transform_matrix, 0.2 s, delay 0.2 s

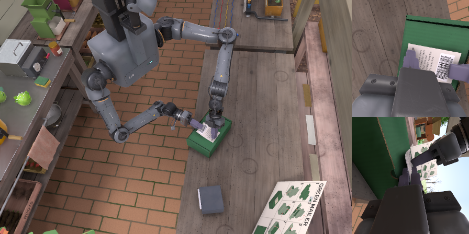R 472 57 96, 95 25 -17, 17 3 99, 9. L 568 67 97, 30 -38 -88, -95 -17 -26, 0. Base. Camera 995 -475 1408, -43 31 -85, 69 72 -9
right matrix: -0.252 0.167 0.953 0.472 0.968 0.034 0.250 0.057 0.010 0.985 -0.170 0.096; gripper: 0.009
left matrix: 0.052 -0.951 0.304 0.568 -0.911 -0.170 -0.376 0.067 0.410 -0.257 -0.875 0.097; gripper: 0.000
base: 0.000 0.000 0.000

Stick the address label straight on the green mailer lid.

right matrix: -0.252 0.168 0.953 0.456 0.968 0.034 0.250 0.052 0.009 0.985 -0.171 0.101
left matrix: 0.052 -0.951 0.303 0.567 -0.911 -0.170 -0.375 0.067 0.409 -0.257 -0.876 0.093
